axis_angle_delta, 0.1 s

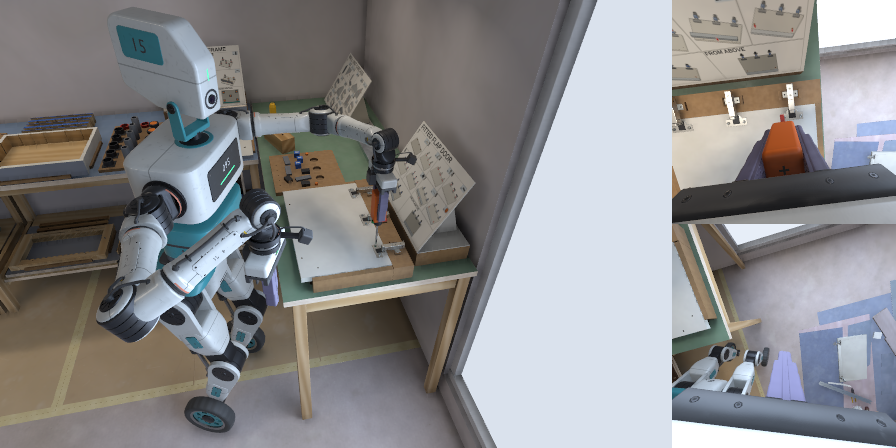R 379 -340 279, 0 0 -100, 0 -100 0, 0. L 572 145 185, 0 1 -100, 43 -90 0, 42. Base. Camera 636 -933 1028, -14 76 -64, 98 19 1

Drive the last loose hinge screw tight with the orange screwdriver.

right position: 0.0 0.0 0.0
left position: 0.0 -0.2 0.5; gripper: 0.1
base: 0.0 0.0 0.0
